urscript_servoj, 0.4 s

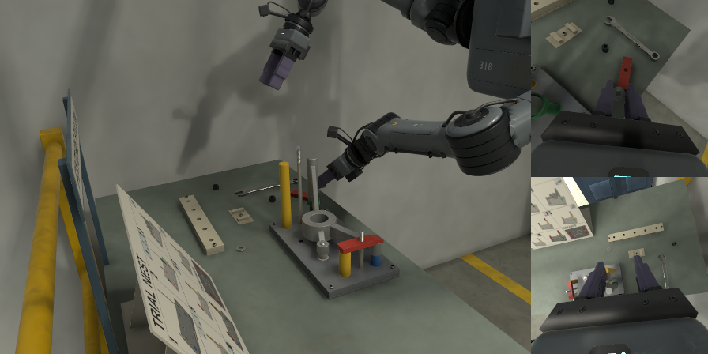R joints 137 58 -120 122 -70 -3 -27, 523 -291 374, 56 1 -83, -2 -100 -2, 50. L joints 63 -10 -103 83 -23 -43 -87, 379 -313 76, 41 -63 -67, -84 -54 -1, 23. Torso joints 492. Camera 919 677 587, -32 -86 -40, -92 38 -6
servoj([2.3977, 1.0052, -2.1023, 2.1279, -1.2189, -0.0604, -0.4697]) # right
rq_move(120) # right
servoj([1.1068, -0.1763, -1.8062, 1.4479, -0.4032, -0.7527, -1.5153]) # left
rq_move(192) # left
set_torso([0.492])

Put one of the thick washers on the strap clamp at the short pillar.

servoj([2.2582, 0.9610, -2.2018, 2.0521, -1.2577, -0.0982, -0.2058]) # right
servoj([1.1486, 0.0945, -1.7869, 1.8150, -0.4548, -0.8824, -1.4329]) # left
rq_move(255) # left
